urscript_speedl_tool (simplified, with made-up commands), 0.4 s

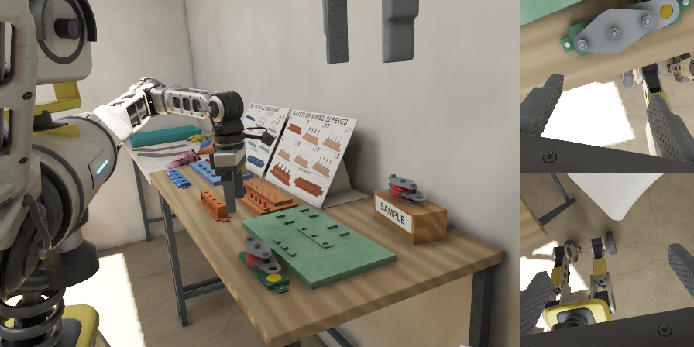R 89 -2 362, 0 100 0, 18 0 -98, 110. L -82 298 855, 0 100 0, -15 0 -99, 80. Base. Camera 1308, -2 27 96, 100 9 0

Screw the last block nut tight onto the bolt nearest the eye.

halt
